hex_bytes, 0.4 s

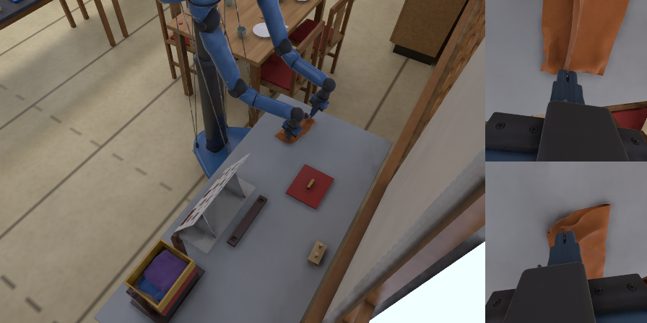R 250 1472 1209, -4 98 21, -75 -17 64, 2. L 398 1470 1373, -21 98 2, -71 -17 68, 2. Base. Camera 1531, 0 82 58, 100 0 0

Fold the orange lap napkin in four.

82277A8C87BF7D8801FFF7E77598D97AC8137F6FFF800800800
